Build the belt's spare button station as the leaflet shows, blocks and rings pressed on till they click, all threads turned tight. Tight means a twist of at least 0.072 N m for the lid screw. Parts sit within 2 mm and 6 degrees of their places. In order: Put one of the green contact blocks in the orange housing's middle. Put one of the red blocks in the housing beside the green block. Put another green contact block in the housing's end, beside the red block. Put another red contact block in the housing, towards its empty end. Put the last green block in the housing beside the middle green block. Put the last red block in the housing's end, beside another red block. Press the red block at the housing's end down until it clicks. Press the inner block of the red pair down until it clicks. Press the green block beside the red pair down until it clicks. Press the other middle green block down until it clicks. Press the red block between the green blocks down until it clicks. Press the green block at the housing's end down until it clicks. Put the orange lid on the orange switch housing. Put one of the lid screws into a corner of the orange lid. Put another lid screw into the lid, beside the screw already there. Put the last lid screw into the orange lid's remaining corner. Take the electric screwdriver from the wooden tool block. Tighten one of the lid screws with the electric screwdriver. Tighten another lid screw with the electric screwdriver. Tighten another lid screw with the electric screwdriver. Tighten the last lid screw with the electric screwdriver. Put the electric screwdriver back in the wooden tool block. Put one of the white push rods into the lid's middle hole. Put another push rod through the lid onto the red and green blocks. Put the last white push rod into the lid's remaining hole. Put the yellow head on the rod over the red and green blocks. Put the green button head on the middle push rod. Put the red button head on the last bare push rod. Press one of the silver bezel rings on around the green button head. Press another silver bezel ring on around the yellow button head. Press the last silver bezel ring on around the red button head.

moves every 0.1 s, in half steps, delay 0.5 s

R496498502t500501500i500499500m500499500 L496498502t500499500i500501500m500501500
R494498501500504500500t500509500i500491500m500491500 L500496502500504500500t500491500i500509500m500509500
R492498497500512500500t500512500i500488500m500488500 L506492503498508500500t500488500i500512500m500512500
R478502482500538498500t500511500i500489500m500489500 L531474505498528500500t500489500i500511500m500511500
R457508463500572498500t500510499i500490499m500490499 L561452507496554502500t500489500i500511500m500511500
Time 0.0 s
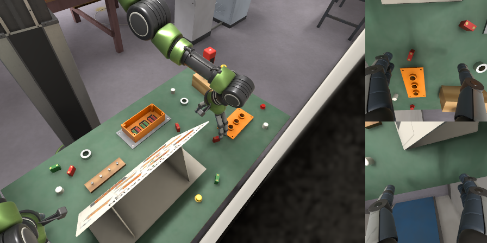C553 R420668277500600500562500422126t500425646i512574647m488574647e380582327 L536668380500600500438500578126t500575645i512426647m488426647e479583412

R444512452500598498500t500511500i500489500m500489500 L582420509496578500500t500489500i500511500m500511500
R442512450500612498500t500511500i500489500m500489500 L584392513497592494500t500489500i500511500m500511500
R447512458500614500500t500512500i500488500m500488500 L571376520501596492500t500489500i500511500m500511500
R454508467500612500500t500511500i500489500m500489500 L557372526503594494500t500489500i500511500m500511500
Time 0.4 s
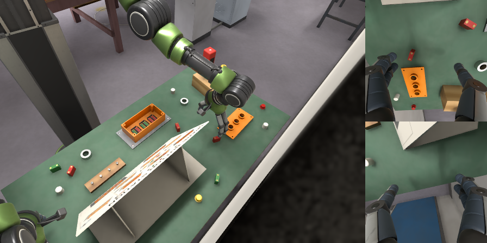C553 R418668275500600500552500414107t500437646i512561647m488561647e379581326 L539666380499600499446500584107t500563646i512438647m488438647e480582412

R463506472500610500500t500511500i500489500m500489500 L541396522504574498500t500489500i500511500m500511500
R467506476500610498500t500511500i500488500m500488500 L526434513504546500500t500489500i500511500m500511500
R469506475500612498500t500512500i500488500m500488500 L511472505504520502500t500489500i500512500m500512500
R469508473500612500500t500512500i500488500m500488500 L504490500t500488500i500512500m500512500
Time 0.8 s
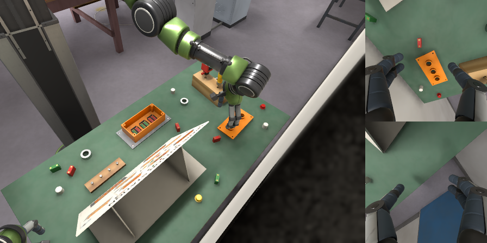C553 R410671267500600499497499400084t500449646i512550647m488550647e370582321 L552651382500600497489503599084t500551646i512450647m488450647e481581412

R466508470500612500500t500512500i500488500m500488500 Lt500495499i500504499m500504499
R462508466500610500500t500509500 Lt500482495i500514497m500514497
R460508466500610498500t500511497i500491498m500491498 Lt500495499i500504499m500504499
R462508468500608498500t500504500i500496500m500496500 Lt500484496i500513498m500513498
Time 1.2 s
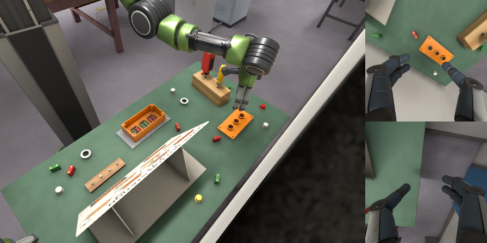C553 R404672262500600499436499423057t500462646i512536647m488536647e361589325 L558638384500600499523501597058t500538646i512463647m488463647e480583413

R464508470500610500500t500509497i500493498m500493498 Lt500505502i500497501m500497501
R467508472500616500500t500519492i500485495m500485495 Lt500506502
R475506479498598500500t500504499i500497499m500497499
R486502487498564500500t500508498i500493499m500493499
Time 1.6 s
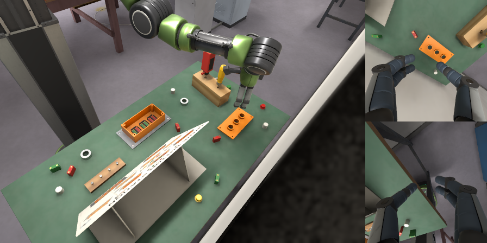C553 R398674256499600500402499479032t500475645i512524647m488524647e354595332 L558637384500600500523500597032t500524643i512475645m488475645e480582413

R493500495498532500500t500488505i500508503m500508503
L498498502
hold
Ri500503501m500503501
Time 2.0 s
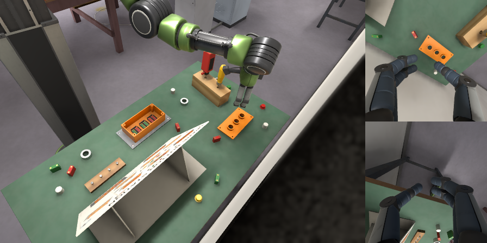C553 R392676251500600501410499543007t500490640i512513643m488513643e351599339 L558638384500600500523500597037t500528645i512473646m488473646e481582413

hold
hold
hold
hold
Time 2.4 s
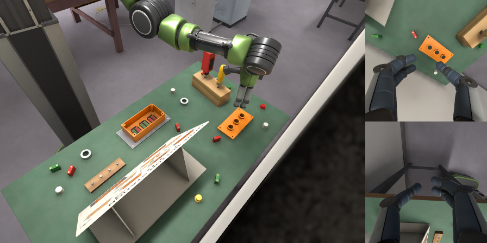C553 R392676250500600500417500556026t500478645i512521646m488521646e351600340 L558638384500600500523500597040t500529645i512472646m488472646e481582413

R498498504 L496498502
R496498504 L496496504
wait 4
B496503505
B485510517
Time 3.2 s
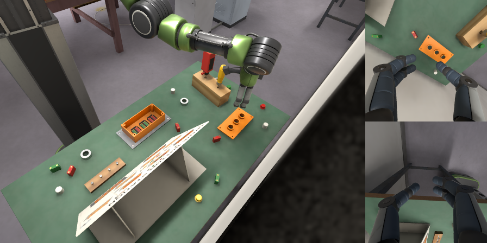C553 R391676250500600500417500556026t500478645i512521647m488521647e351600341 L558637384500600500523500597040t500529645i512472646m488472646e480583413

B472518531
B463524540
B462525541
B468520534
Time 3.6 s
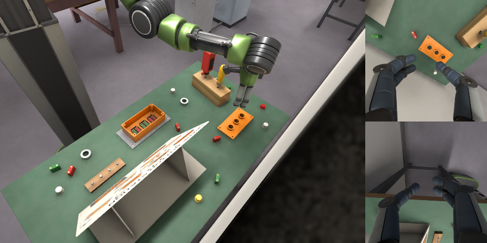C553 R392676251500600500417500555026t500478645i512521647m488521647e351600341 L558637385500600500522500597040t500529645i512472646m488472646e480583414

B481512520
L498500478 B497503506
B511499500
B521498499
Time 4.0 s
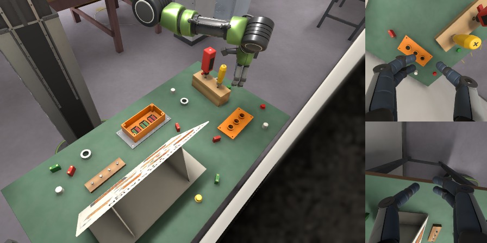C553 R411675275500600500411500545026t500478645i512521647m488521647e358601357 L560637429500600500510500599040t500529645i512472646m488472646e479583443

B529499500
B536500501
B541501502
B545501501
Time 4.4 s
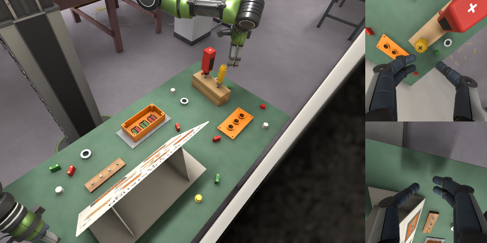C553 R415676276500600500410500543026t500478645i512521647m488521647e362599360 L560637433500600500508500600040t500529645i512472646m488472646e479582451

B547501501
B547500501
B544499501
B540499500
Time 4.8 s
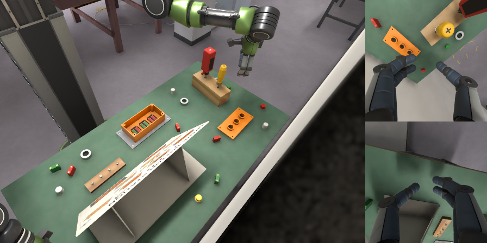C553 R428675266500600500410500543026t500478645i512521647m488521647e373600350 L573637423500600500508500600040t500529645i512472646m488472646e490582441

R494494505 B533500500
B524501501
B515500501
hold
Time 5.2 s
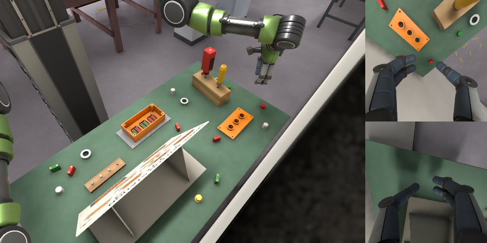C553 R442676253500600500409499542026t500478645i512521647m488521647e388600336 L586638411500600500508500600040t500529645i512472646m488472646e505582428

hold
hold
hold
hold
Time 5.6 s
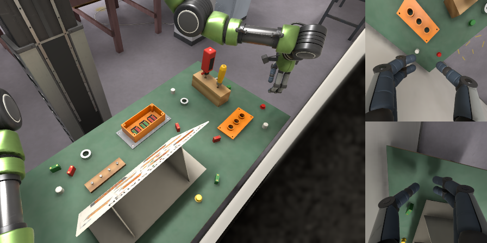C553 R450676246499600500409499542026t500478645i512521647m488521647e396600330 L595638403500600500508500600040t500529645i512472646m488472646e512583421

hold
hold
hold
hold
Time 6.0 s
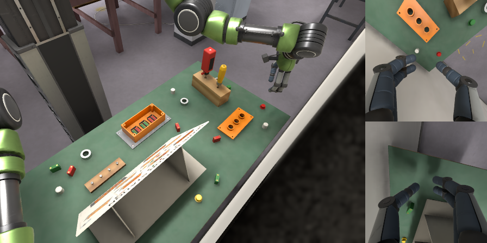C553 R449675246500600500409500542026t500478645i512521647m488521647e396600329 L593637404500600500508500600040t500529645i512472646m488472646e513583420

hold
R503498506502504496500
R515496512507512487500
R542494531523530469500
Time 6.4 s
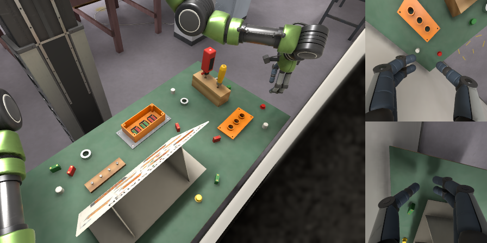C553 R450676246500600500409500542026t500478645i512521647m488521647e396600329 L594638403500600500508500600040t500529645i512472646m488472646e513583420

R566492553537548450500
R586492569553562440500
R591492576563566438500
R586490569566558444500
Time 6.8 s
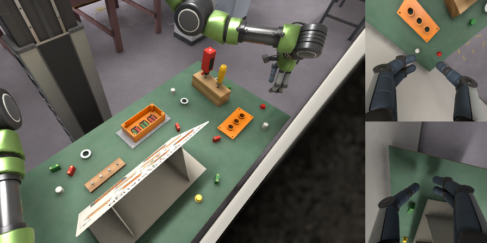C553 R452675247504600502411503546026t500478645i512521647m488521647e396600329 L594637403500600500508500600040t500529645i512472646m488472646e513583420

R573492558561546455500 L498498500
R546502535541526473500
R520512516
R502510504504502498500
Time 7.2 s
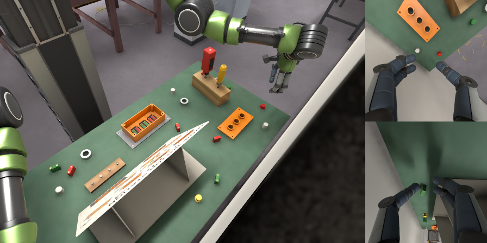C553 R465674257536591522432510572026t500478645i512521647m488521647e394602332 L594637403500600500508500600040t500529645i512472646m488472646e513583420

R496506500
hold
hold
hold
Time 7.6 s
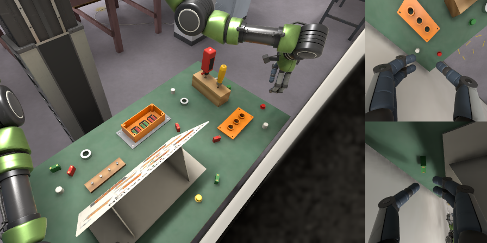C553 R475674265559573535449499586026t500478645i512521647m488521647e396601332 L594637403500600500508500600040t500529645i512472646m488472646e513583420

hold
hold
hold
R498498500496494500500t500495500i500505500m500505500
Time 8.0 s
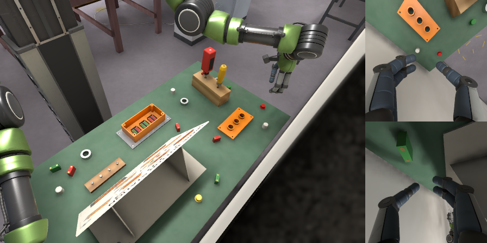C553 R475675265559573535449500586026t500478645i512521647m488521647e396601332 L594637403500600500508500600040t500529645i512472646m488472646e513583420

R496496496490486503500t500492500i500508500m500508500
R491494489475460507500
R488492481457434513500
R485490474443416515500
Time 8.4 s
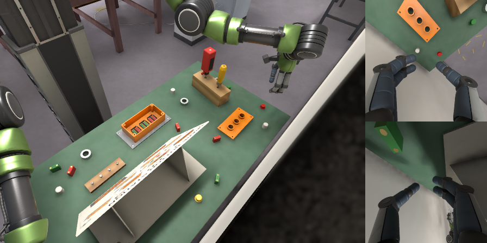C553 R475675265558573535449500586027t500478645i512521647m488521647e396601331 L594637403500600500508500600040t500529645i512472646m488472646e513583420

R485488472439410515500
R485490476439408511500
R486490481441408511500
R486492487443408509500
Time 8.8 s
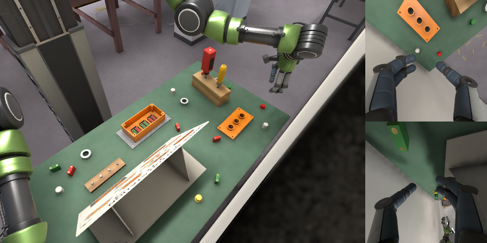C553 R474675263548580535433508574041t500470645i512528647m488528647e397599328 L594637403500600500508500600040t500529645i512472646m488472646e513583420

R489494491444408506500
R489494489446408506500
R488496487446408504500
R486496481446406504500
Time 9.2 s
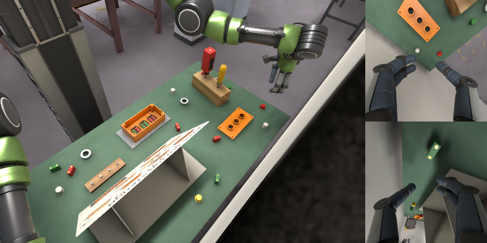C553 R471674258522595521403520515042t500470645i512529647m488529647e401595321 L594637403500600500508500600040t500529645i512472646m488472646e513583420

R483498476448406504500
R485494476452410503500
R487494477460422505500
R490502487476450503500
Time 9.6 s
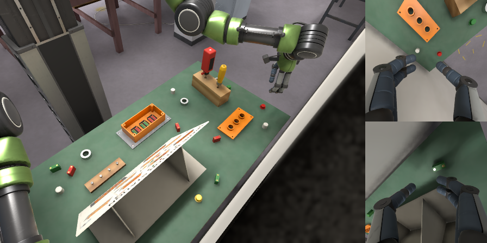C553 R469673255514599498411511457042t500470645i512529647m488529647e403594321 L594637403500600500508500600040t500529645i512472646m488472646e513583420

R495512494
R498512500
hold
R498500502
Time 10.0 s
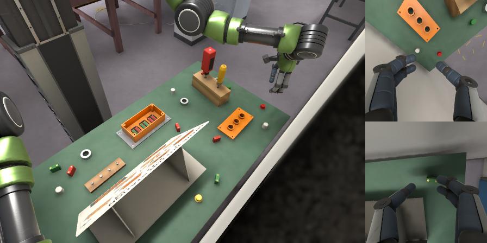C553 R467673251518596478444492418042t500470645i512529647m488529647e404594320 L594637403500600500508500600040t500529645i512472646m488472646e513583420

hold
hold
hold
hold
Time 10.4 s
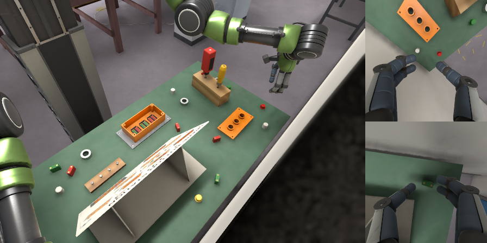C553 R466675250519596477449490415042t500470645i512529647m488529647e405593319 L594637403500600500508500600040t500529645i512472646m488472646e513583420

R498500500500504500500
R498504498500510500500
R496510496500522500500
R493516495500532500500
R493522495500530500500
R496524496500520500500
R498528498
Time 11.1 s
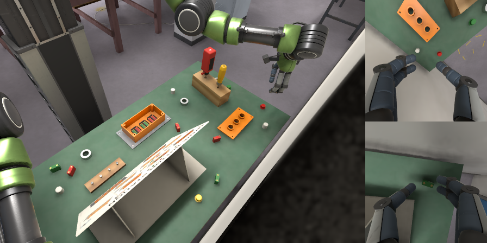C553 R466675250518596477447490416042t500470645i512529647m488529647e405593319 L594637403500600500508500600040t500529645i512472646m488472646e513583420

R498528500
hold
R498508502
R498500502
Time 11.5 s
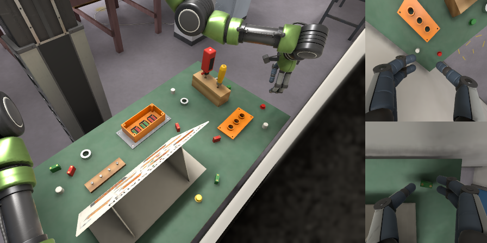C553 R466679249514596475434490426042t500470645i512529647m488529647e404593320 L594637403500600500508500600040t500529645i512472646m488472646e513583420

hold
hold
Rt500508500i500492500m500492500
Rt500511500i500488500m500488500
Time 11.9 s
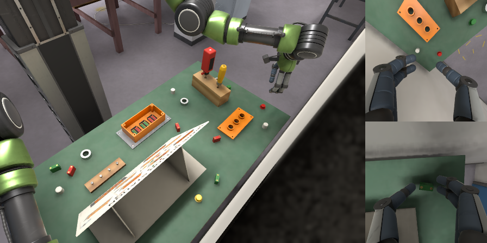C553 R466683249513596475433490427042t500470645i512529647m488529647e406592318 L594637403500600500508500600040t500529645i512472646m488472646e513583420

Rt500506500i500495500m500495500
Rt500503499i500497499m500497499
Rt500502499i500499499m500498499
Rt500503499i500497499m500496499
hold
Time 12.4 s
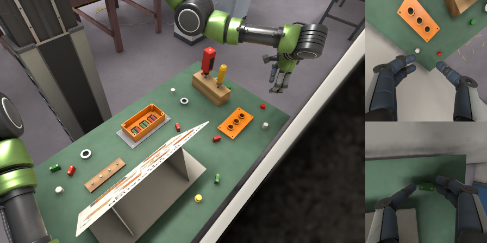C553 R466683249514596475433490427027t500477645i512522647m488522647e406592318 L594637403500600500508500600040t500529645i512472646m488472646e513583420

hold
Ri500499500
hold
hold
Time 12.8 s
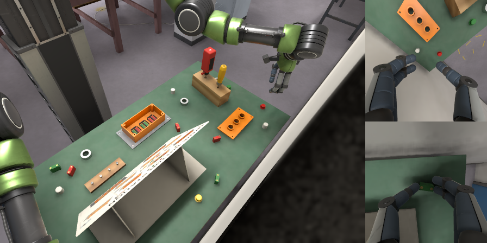C553 R466683249514596475433490426026t500478645i512520646m488521646e406592318 L594637403500600500508500600040t500529645i512472646m488472646e513583420

R496488500
R496472500
R506434503498492496500
R523396511497480492500
R549366521496460486500
R566356531494444481500
R573354538491438475500
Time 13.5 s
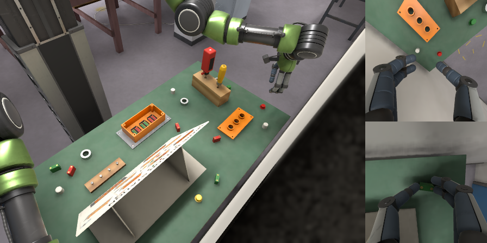C553 R466682249514596475433490426024t500478645i512518646m488521646e405592319 L594637403500600500508500600040t500529645i512472646m488472646e513583420

R572358546487438471500
R571364556482440468500
R570370568476440467500
R570380583468440463500
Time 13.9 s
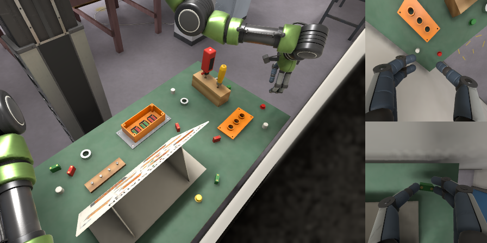C553 R471664251522594475444492418024t500479645i512518646m488521646e404595323 L594637403500600500508500600040t500529645i512472646m488472646e513583420

R567390597460438464500
R565402613450436463500
R561416626442434464500
R554432639434432465500
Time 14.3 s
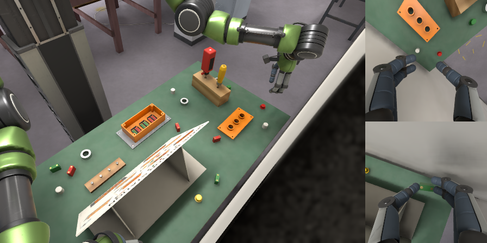C553 R484640259546586480476490403024t500479645i512518646m488521646e405596325 L594637403500600500508500600040t500529645i512472646m488472646e513583420

R547446646428432468500
R538462653422430473500
R530476658417428477500
R518490661414426484500
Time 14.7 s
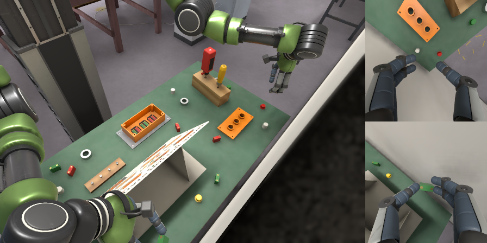C553 R498619279573566482512462408024t500479645i512518646m488521646e404600335 L594637403500600500508500600040t500529645i512472646m488472646e513583420

R508500662414424488500
R496508659415422492500
R485514655417420497500
R472522646420416501500
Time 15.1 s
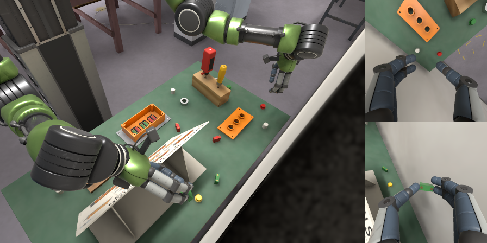C553 R507611305588546490534424445024t500479645i512518646m488521646e399605349 L594637403500600500508500600040t500529645i512472646m488472646e513583420

R462528639424412507500
R448534627429408512500
R437538616435406515500
R427544603440402517500
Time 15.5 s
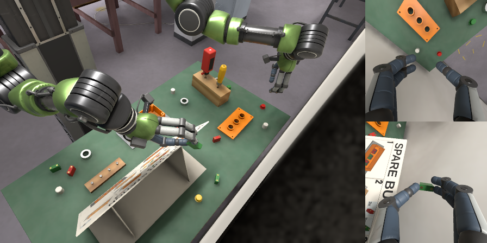C553 R508612333591541510540409508024t500479645i512518646m488521646e391608359 L594637403500600500508500600040t500529645i512472646m488472646e513582420

R422552589444400520500
R418562578446398522500
R417572568446400524500
R420584559444400524500
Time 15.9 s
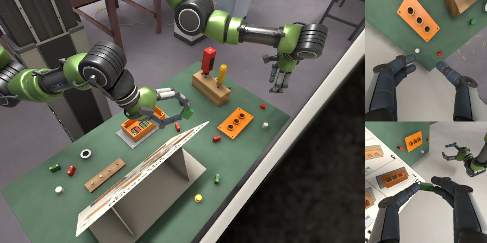C553 R501617354578553532528424558024t500479645i512518646m488521646e384609363 L594637403500600500508500600040t500529645i512472646m488472646e513582420

R426590555443402527500
R433600552439406529500
R443606551435410530500
R453608550431412532500
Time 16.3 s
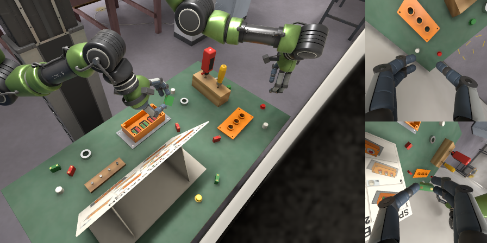C553 R486629371541578548486454588024t500479645i512518646m488521646e380609365 L594637403500600500508500600040t500529645i512472646m488472646e513582420

R463606548429414534500
R473602543435426534500
R482594534449440528500
R490574519
